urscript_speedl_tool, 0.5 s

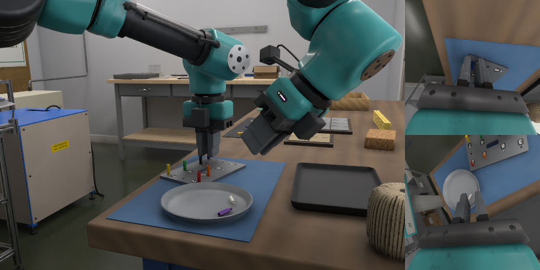R 81 128 521, -61 73 31, 65 23 73, 14. L 9 195 728, 0 100 0, 90 0 -43, 12. Camera 224, 0 22 98, 100 2 0

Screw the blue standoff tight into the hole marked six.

speedl(in_tool([0.000, 0.000, 0.000, 0.00, 0.00, 0.00]), a=5) # right
rq_move(219) # right
speedl(in_tool([0.000, 0.000, 0.000, -0.01, 0.01, -1.94]), a=5) # left
rq_move(222) # left
